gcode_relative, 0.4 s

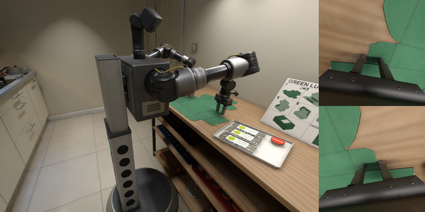R 578 -107 15, 1 12 -99, -2 -99 -12, 39. L 582 238 15, 0 -11 -99, -2 -99 11, 40. Base. Camera -211 -781 499, 39 82 -42, 90 -43 -1

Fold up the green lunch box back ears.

T1 G91 G1 X0.5 Y9.7 Z4.3 A0.0 B0.0 C0.0 S40.1
T2 G91 G1 X1.0 Y-12.0 Z4.8 A0.0 B0.0 C0.0 S39.1
